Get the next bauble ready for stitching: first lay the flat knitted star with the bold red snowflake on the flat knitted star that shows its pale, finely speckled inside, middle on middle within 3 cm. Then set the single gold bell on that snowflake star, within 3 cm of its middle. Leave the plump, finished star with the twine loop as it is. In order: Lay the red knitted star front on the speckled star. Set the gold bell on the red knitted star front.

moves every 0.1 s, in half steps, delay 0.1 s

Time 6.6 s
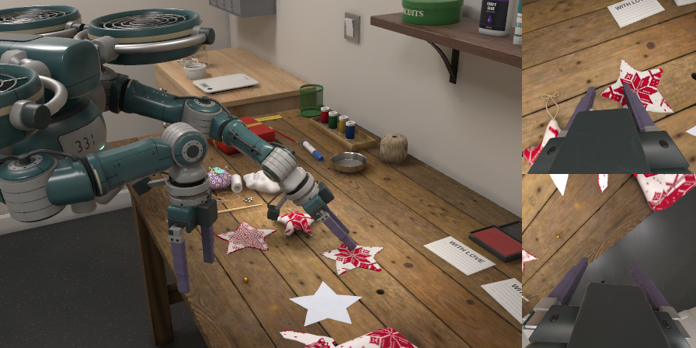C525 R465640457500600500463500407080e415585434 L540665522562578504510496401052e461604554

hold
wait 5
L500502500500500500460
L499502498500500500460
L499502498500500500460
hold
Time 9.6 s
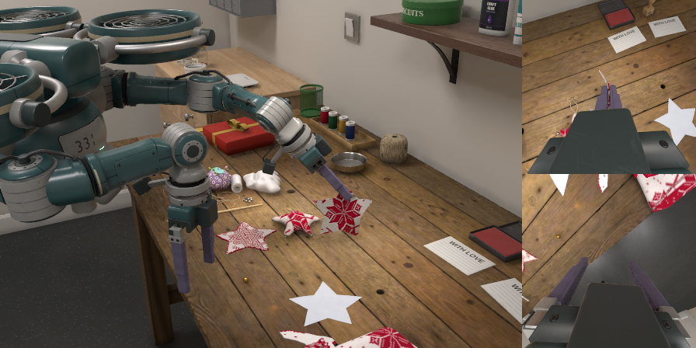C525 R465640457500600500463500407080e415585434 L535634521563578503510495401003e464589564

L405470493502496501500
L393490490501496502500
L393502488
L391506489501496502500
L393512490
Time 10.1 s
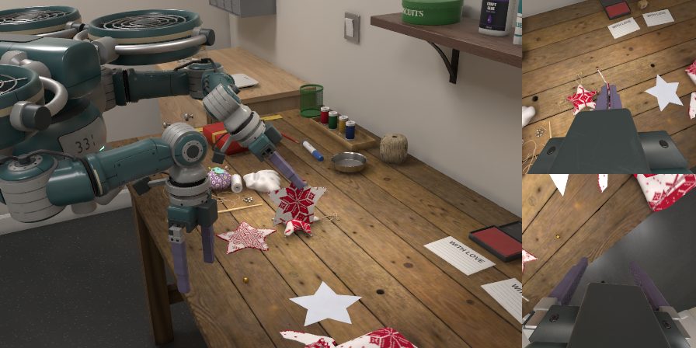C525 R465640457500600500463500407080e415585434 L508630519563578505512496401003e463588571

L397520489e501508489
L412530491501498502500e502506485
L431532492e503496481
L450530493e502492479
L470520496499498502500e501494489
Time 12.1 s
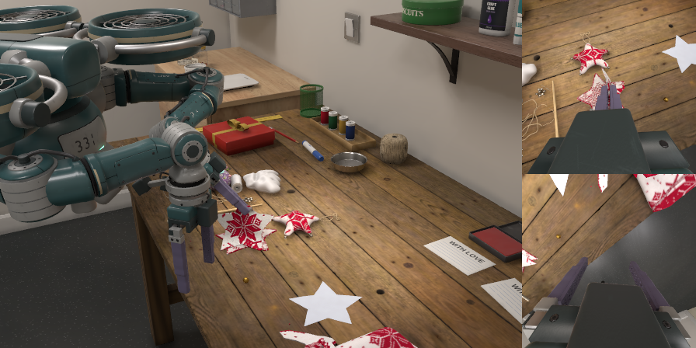C525 R465640457500600500463500407080e415585434 L484650529562578506514496401003e461594579

L494542545
L495544541
L496544537e485512529
L498538530e488508524
L498528521500500500517e490508517
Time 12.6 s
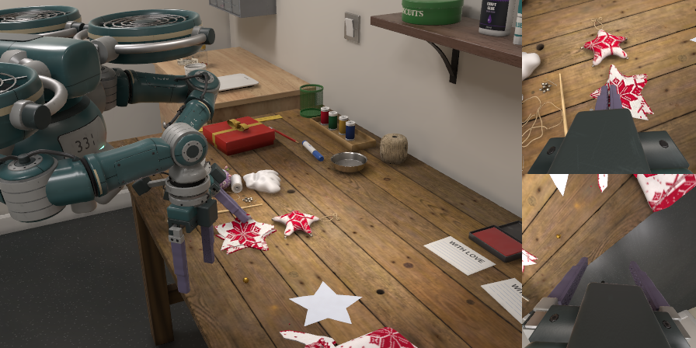C525 R465640457500600500463500407080e415585434 L483661540562578506514496401003e457598588

L499516511
hold
L500500500
hold
hold
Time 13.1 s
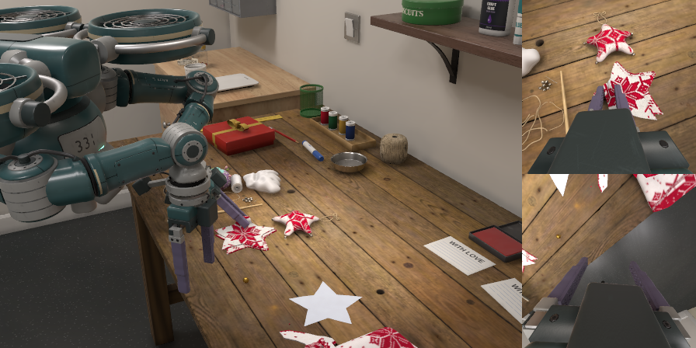C525 R465640457500600500463500407080e415585434 L483663541562578506514496401020e456599589

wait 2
L501476487499500502510
L502454470498500507500
L503458445499500517500
L504476426499500527500
L501490413497500534500
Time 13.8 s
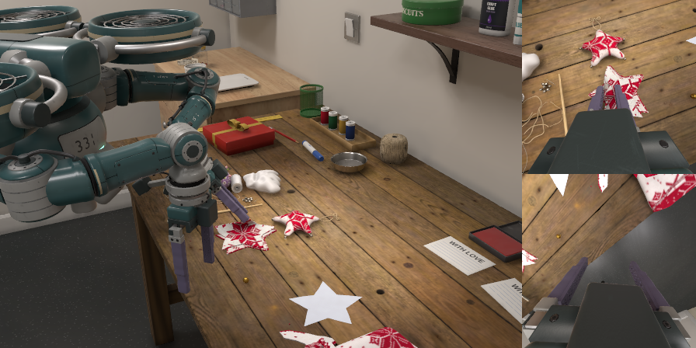C525 R465640457500600500463500407080e415585434 L483656533555583506515497401027e460594581

L500500411495500535500e519486428
L501504413497502534500
L501502413497502532500
L501502413495500533500
L501506415497500532500
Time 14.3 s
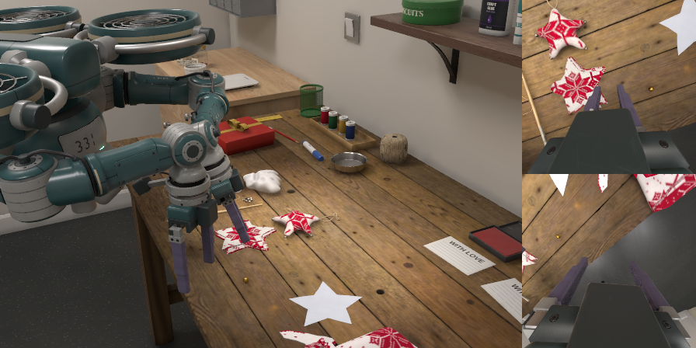C525 R465640457500600500463500407080e415585434 L483655509526597503515499401030e463593560

L501512421496502530500
L500518432497502526500
L500522454497500518500
L501524473497500513500
L503516489
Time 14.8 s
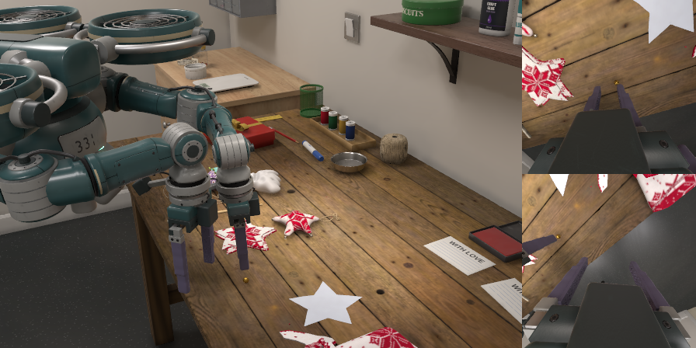C525 R465640457500600500463500407080e415585434 L483659491502600501515500401030e459596541

L501508496
L502502499
hold
hold
hold
L505514495
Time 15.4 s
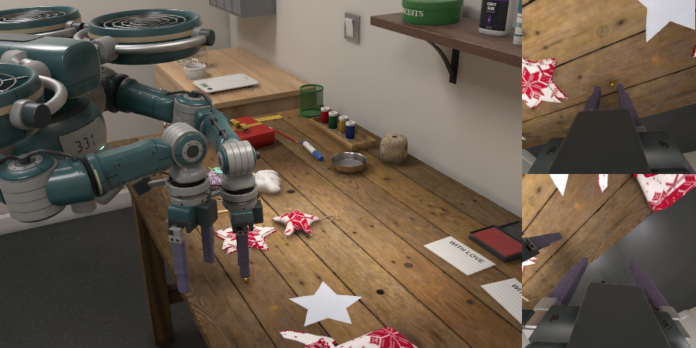C525 R465640457500600500463500407080e415585434 L483661490500600500514500401030e458596540

L507526490
L504528493
L501524498
L502514499
hold
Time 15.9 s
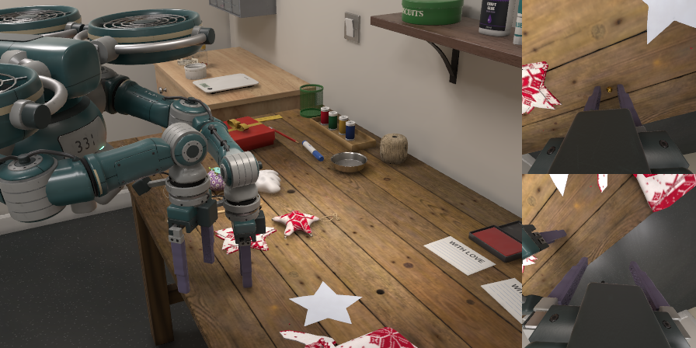C525 R465640457500600500463500407080e415585434 L484667489500600500515500401030e456599536

hold
L500500500500500500479
hold
hold
hold
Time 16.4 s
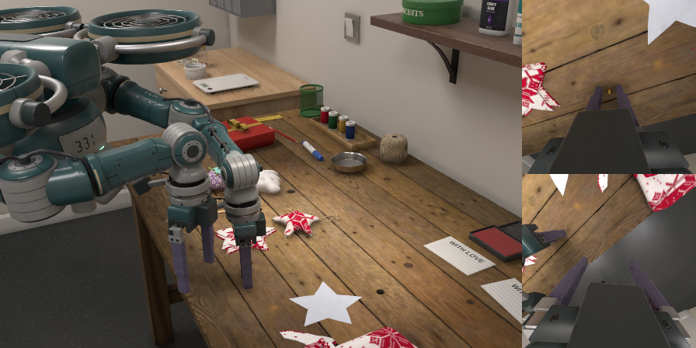C525 R465640457500600500463500407080e415585434 L484667489500600500515500401016e456599536

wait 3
L500500500500500500497
L500500500500500500497
L500500500500500500497
L500500500500500500497
L500500500500500500505
hold
hold
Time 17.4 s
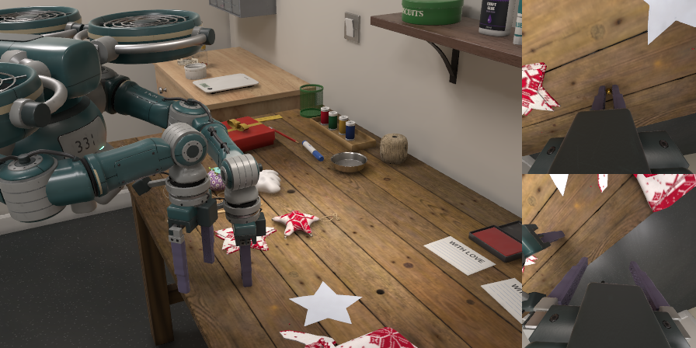C525 R465640457500600500463500407080e415585434 L484667489500600500515500401011e456599536

L499478502
L499456511
L499446534
L496454561e530478577
L492472583e527482596
